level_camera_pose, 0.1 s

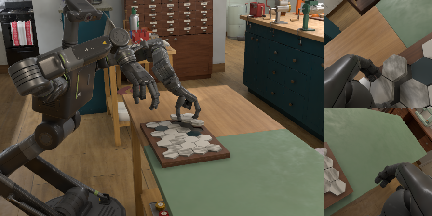R -68 419 1201, 0 100 1, 71 0 -71, 65, tips 15 7 124, 24 87 125, 6 87 125, -10 40 66, -22 39 59. L 86 583 1471, -7 100 -7, -96 -8 -25, 46, tips 15 -17 124, 23 -78 126, 6 -78 125, -10 -43 56, -22 -42 51. Base. Camera 640, -1 34 94, 100 3 0
R483605550500600501571500429065t500500500i500500500m500500500r500500500l500500500 L521646618493600493404492475046t500500500i500500500m500500500r500500500l500500500 B500500500

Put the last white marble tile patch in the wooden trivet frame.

R483605550500600500571500429065l501500500 L521646618493600493404491475031t503467491i499517497m500516495
